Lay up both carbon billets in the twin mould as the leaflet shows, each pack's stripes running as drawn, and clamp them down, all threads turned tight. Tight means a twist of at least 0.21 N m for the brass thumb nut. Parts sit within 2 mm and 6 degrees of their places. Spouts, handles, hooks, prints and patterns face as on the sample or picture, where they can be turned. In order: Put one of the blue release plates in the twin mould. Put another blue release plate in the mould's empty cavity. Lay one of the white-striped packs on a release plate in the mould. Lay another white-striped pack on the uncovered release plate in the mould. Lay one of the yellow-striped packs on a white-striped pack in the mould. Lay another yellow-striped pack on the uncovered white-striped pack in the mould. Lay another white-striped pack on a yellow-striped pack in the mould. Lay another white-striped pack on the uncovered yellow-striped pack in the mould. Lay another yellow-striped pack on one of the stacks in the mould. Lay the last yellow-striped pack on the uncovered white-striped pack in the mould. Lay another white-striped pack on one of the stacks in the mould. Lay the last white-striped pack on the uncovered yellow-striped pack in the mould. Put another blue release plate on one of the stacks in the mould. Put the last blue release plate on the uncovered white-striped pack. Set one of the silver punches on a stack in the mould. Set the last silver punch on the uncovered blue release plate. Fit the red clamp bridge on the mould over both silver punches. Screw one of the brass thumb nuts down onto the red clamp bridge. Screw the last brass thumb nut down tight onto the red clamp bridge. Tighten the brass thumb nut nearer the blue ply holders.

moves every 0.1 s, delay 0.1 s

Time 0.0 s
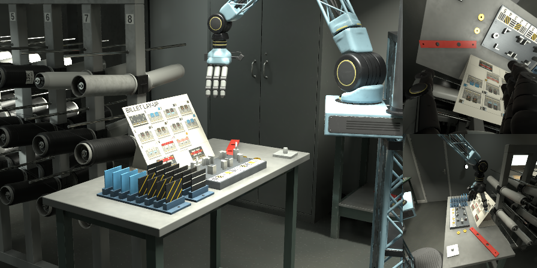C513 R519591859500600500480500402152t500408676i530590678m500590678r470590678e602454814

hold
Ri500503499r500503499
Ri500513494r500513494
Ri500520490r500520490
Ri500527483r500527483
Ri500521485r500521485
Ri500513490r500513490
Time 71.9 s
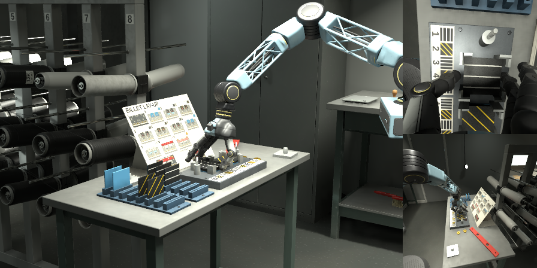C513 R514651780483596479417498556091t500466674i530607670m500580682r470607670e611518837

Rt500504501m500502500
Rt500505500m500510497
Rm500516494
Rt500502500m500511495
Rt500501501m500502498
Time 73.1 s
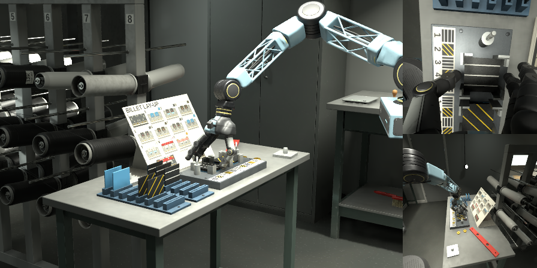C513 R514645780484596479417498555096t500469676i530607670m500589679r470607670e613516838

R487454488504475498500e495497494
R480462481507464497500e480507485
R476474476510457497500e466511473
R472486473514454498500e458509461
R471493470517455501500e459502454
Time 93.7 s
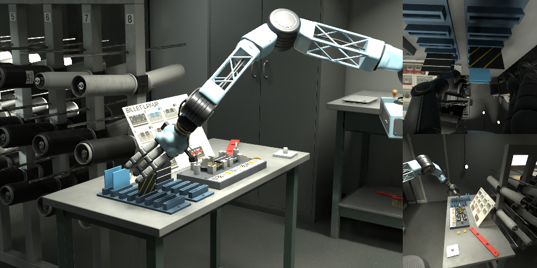C513 R461640717444573540443501418096t500467676i530607670m500586678r470607670e569527760

R498535498501498503500e493524492
R500526500
R501514501500500501500
R501505501
hold
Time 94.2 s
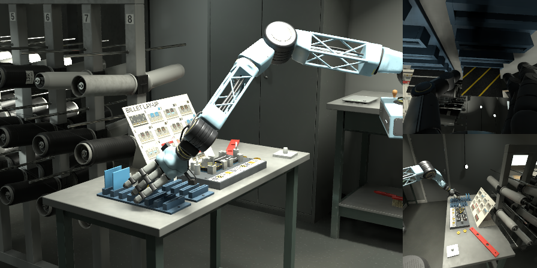C513 R460651717442571540444500417096t500467676i530607670m500586678r470607670e567534757

hold
R500500500t500506500m500497500
Rm500486504
Rm500484504
Rm500484503
Rt500503500m500484503
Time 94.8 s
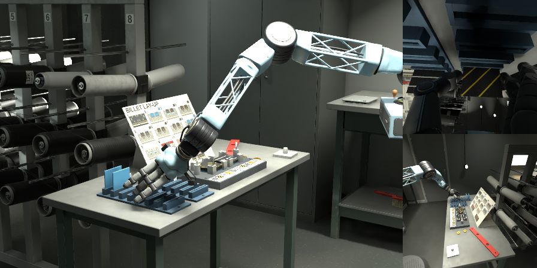C513 R460651717442571540444500417081t500471676i530607670m500576681r470607670e567534757

Rt500506499m500484502
Rt500509499m500484503
Rt500511498
Rt500513497
Rt500513496
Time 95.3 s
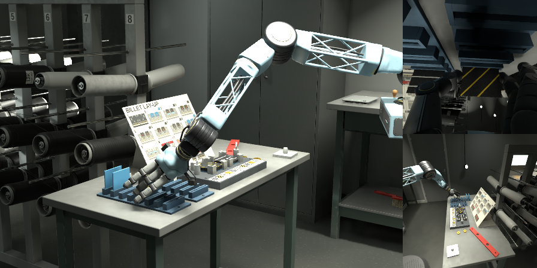C513 R460651717442571540444500417079t500474676i530607670m500576681r470607670e567534757

hold
hold
R500485500
R501469501
R504452506498501497500e509468515
R510447513495502494500e513464527
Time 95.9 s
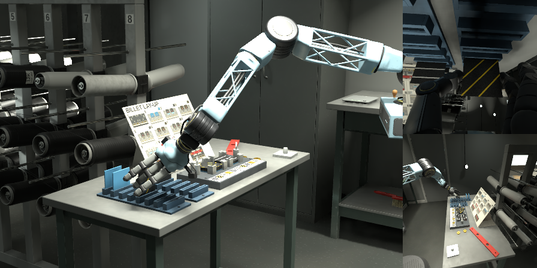C513 R461640717443572540443500417079t500474676i530607670m500576681r470607670e569526759

R520454528491505488500e517464541
R531467542487509483500e519472553
R537481551483513480500e519484560
R539492555482516480500e520495562
R541497556481519481500e521501562
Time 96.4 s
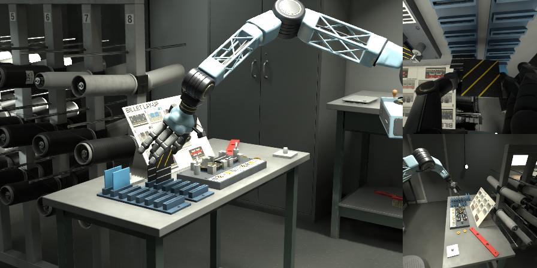C513 R479625741475593526428499431079t500474676i530607670m500576681r470607670e579514786

R542498556481521483500e524503562
R541499556482523487500e528504561
R541500555483525489500e532504559
R539499552483527491500e536503557
R539498551484528494500e540499554
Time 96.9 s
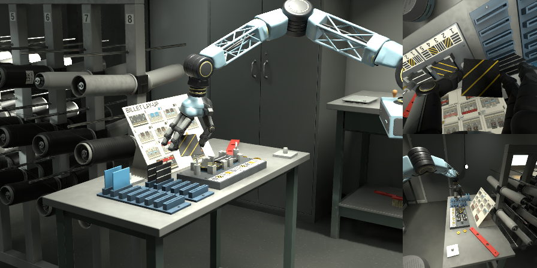C513 R499624766498600502407499464079t500474676i530607670m500576681r470607670e595514817

R538499550486529496500e544497551
R538499549488531497500e548496548
R538500547489532499500e552492544
R538501547490533500500e555489539
R539504547491535501500e555485532
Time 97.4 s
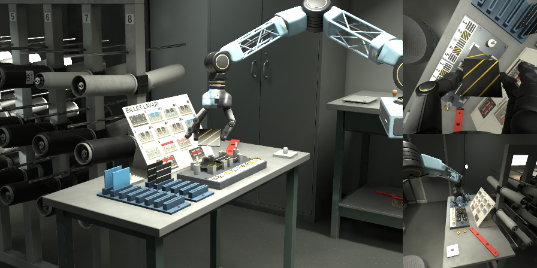C513 R518624791496598482402499519079t500474676i530607670m500576681r470607670e621509841

R536509544493535502500e552484525
R526515532496526501500e535491516
R515519518498515500500
R505514506499506500500
hold
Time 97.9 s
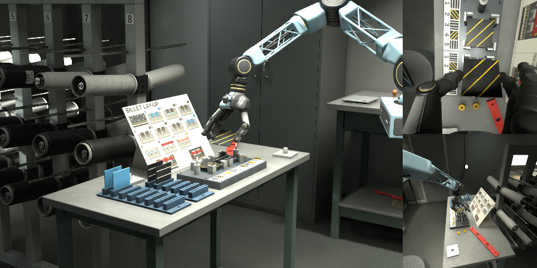C513 R530631805486597478417500556079t500474676i530607670m500576681r470607670e637506849

R501500500
R500500500
R499502500
R499510499
R499519498
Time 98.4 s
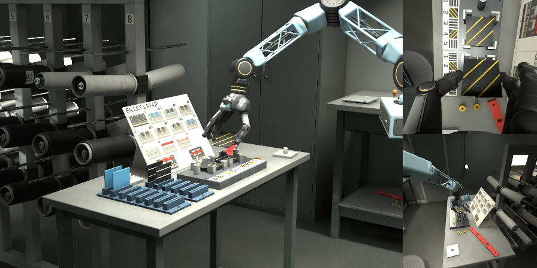C513 R530633806486597478417500556079t500474676i530607670m500576681r470607670e636507849

R499525498
R500525499e491514502
R500522500e494513503
R500519500e494511502
R501516501e496508501
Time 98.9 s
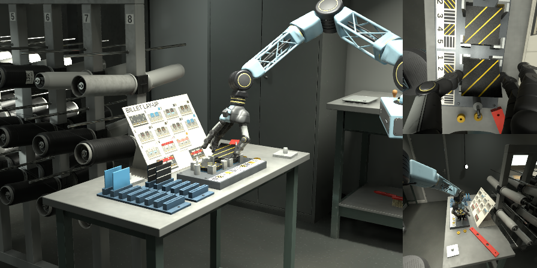C513 R530646805486597478417501556079t500474676i530607670m500576681r470607670e631513850

R501514502e497507501
R501512502e497507501
R500510501e497505501
Re498503500
R500502500
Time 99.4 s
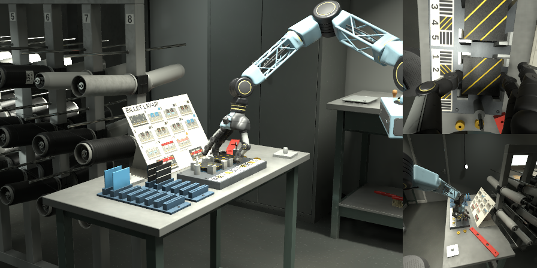C513 R530650805486597478417500556079t500474676i530607670m500576681r470607670e630516850

hold
hold
Rt500490500m500502501
Rt500486499m500499502
Rt500486499m500498502
Rm500502500
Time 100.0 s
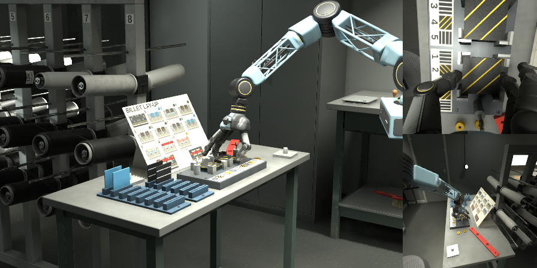C513 R530651805486597478417500556088t500465676i530607670m500577682r470607670e630516850

Rt500501500m500505499
Rt500505501m500508498
Rm500508497
Rt500504500
hold
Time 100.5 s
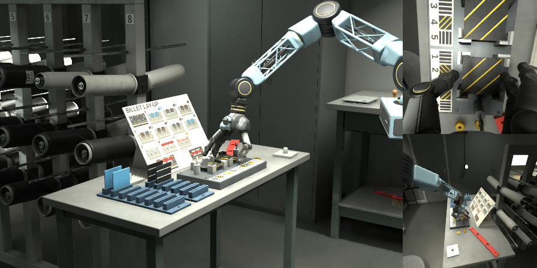C513 R530651805486597478417500556097t500465676i530607670m500585680r470607670e630517850

Rt500502500m500501499
Rm500500499
hold
R500498500
R500487500
R499473499501498500500e507486498
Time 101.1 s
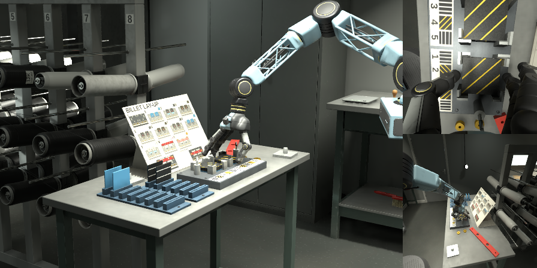C513 R530649805486597478417500556096t500467676i530607670m500586679r470607670e631515850

R493459493501491499500e504485496
R486454486502483499500e495490493
R474461477505471498500e476500485
R465473469508462497500e457510476
R461487464510459497500
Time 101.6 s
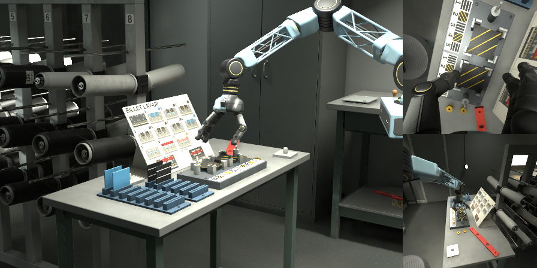C513 R521629797496598482402499520096t500467676i530607670m500586678r470607670e623513844

R461495463512461499500
R462498462514463502500e450504457
R461498461517465504500e455500454
R459499460520466508500e460493450
R458499457522468512500e465488447
